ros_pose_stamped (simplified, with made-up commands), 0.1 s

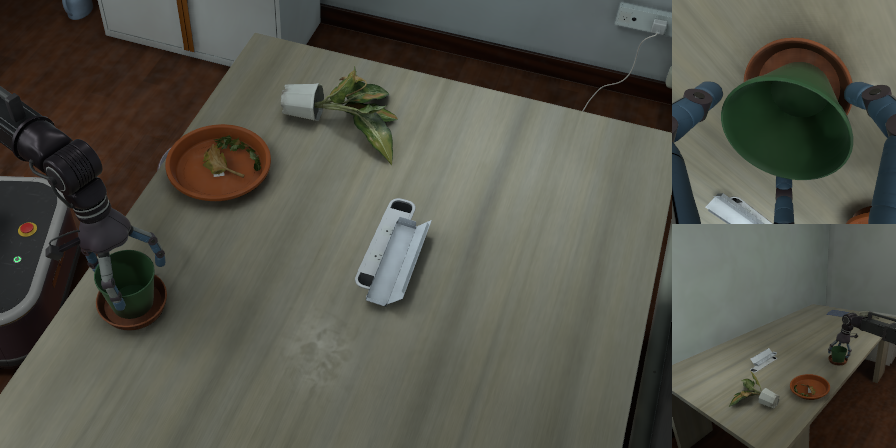R 643 -465 82, 21 -16 -96, -4 98 -18, 114, tips 0 -66 146, 56 33 146, -56 33 147. Camera 1061 -1453 1389, -3 65 -76, 100 4 0
pose: {position: {x: 0.6432, y: -0.4652, z: 0.0816}, orientation: {x: -0.030, y: 0.990, z: -0.086, w: 0.104}}
gripper: {position: 0.1144}
thumb: {thumb_x: 0.0000, thumb_y: -0.0656, thumb_z: 0.1464}
index: {index_x: 0.0561, index_y: 0.0325, index_z: 0.1464}
middle: {middle_x: -0.0564, middle_y: 0.0326, middle_z: 0.1466}

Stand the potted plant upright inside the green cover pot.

pose: {position: {x: 0.6431, y: -0.4651, z: 0.1081}, orientation: {x: -0.030, y: 0.990, z: -0.087, w: 0.106}}
gripper: {position: 0.1154}
thumb: {thumb_x: 0.0000, thumb_y: -0.0664, thumb_z: 0.1463}
index: {index_x: 0.0562, index_y: 0.0324, index_z: 0.1464}
middle: {middle_x: -0.0561, middle_y: 0.0325, middle_z: 0.1467}
